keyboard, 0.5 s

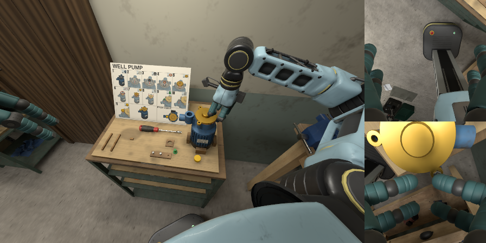R 142 358 343, 0 100 0, 60 0 80, 13, tips 19 -15 109, 19 15 109, -19 14 109, -19 -14 109. L -306 187 124, 0 100 0, 91 0 41, 112, tips 19 66 131, 19 -66 131, -19 -66 131, -19 66 131. Base. Head -24 49. Camera 1392, 0 75 66, 100 0 0

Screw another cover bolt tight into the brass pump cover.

R> a94 f10 s32 q18
